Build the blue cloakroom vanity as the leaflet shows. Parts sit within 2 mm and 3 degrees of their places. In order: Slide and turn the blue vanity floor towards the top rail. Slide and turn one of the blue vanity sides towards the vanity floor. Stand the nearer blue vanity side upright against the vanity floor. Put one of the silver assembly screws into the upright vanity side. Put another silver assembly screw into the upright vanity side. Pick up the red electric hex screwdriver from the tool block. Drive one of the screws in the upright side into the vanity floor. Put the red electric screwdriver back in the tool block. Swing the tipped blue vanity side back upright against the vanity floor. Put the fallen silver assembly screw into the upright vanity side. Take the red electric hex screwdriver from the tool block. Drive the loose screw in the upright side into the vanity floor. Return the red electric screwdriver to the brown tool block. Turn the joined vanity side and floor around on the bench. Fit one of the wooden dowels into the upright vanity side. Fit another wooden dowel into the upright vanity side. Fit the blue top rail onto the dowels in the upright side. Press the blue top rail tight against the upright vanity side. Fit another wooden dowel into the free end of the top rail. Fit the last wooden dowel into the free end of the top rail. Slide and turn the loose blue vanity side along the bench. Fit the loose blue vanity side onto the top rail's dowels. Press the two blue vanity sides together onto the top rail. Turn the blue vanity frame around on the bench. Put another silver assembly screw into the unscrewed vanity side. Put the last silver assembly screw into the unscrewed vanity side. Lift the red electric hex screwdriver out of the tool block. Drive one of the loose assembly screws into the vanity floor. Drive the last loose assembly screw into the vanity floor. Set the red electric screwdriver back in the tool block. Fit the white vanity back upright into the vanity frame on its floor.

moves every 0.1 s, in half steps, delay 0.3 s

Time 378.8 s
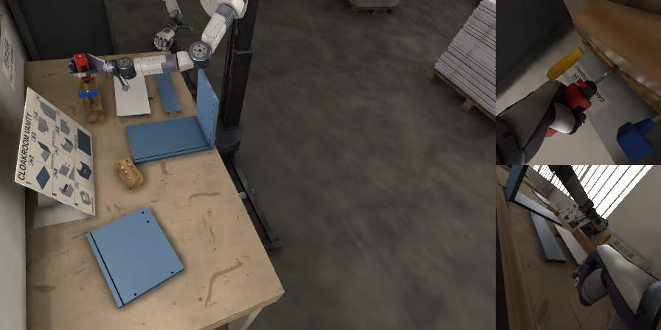C550 R424740636484588456469453417000t521545581i517548624m506544574r490540566l478539560e413700757 L350708530419507442557489419003t515465622i520440624m504453621r487446622l472441609e481684556

L514432515507492500500
L522434519514484500500
L530440521519478504500
L538440519523474507500t501476490e536482482
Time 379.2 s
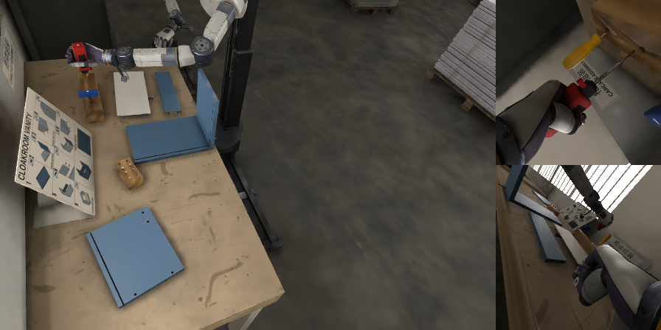C550 R424740636484588456469453417000t521545581i517548624m506544574r490540566l478539560e413700757 L351696531420507441559491420003t516464622i520440624m504453621r487446622l472441609e484674549

L546440516523472509500e542496488
L554436513524472511500e540498489
L560432512523472514500e543496489
L562432515525474513500
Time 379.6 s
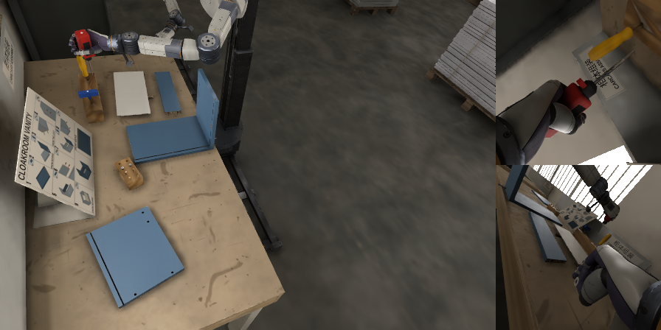C550 R424740636484588456469453417000t521545581i517548624m506544574r490540566l478539560e413700757 L359684535430514430571504430003t516464622i520440624m504453621r487446622l472442609e491670545

L560436516526476512500
L558442520528478511500
L550448523531480508500t500476491l501503499
L542458528532484506500
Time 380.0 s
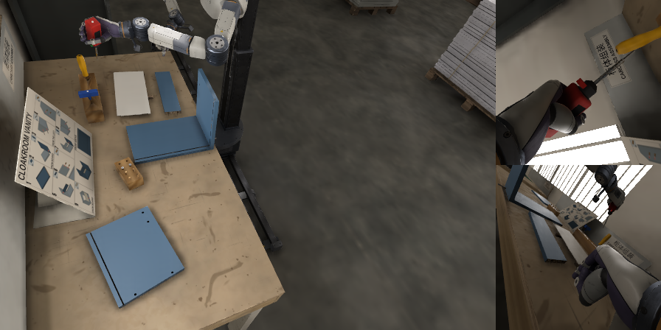C550 R424740636484588456469453417000t521545581i517548624m506544574r490540566l478539560e413700757 L372671537442521421582522446002t516464622i520440624m504453621r487446622l472442609e499668543

L529468524527488502500
L519480519519492500500
L509488511512496500500
hold
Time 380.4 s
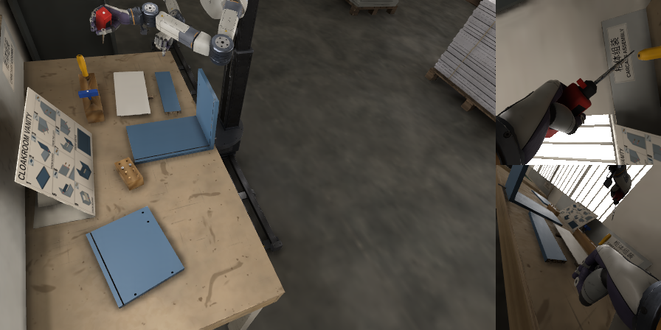C550 R424740636484588456469453417000t521545581i517548624m506544574r490540566l478539560e413700757 L381664542450535421586535462003t515465622i520440624m504453621r487446622l472442608e502666542

L500498500
hold
hold
B500501503
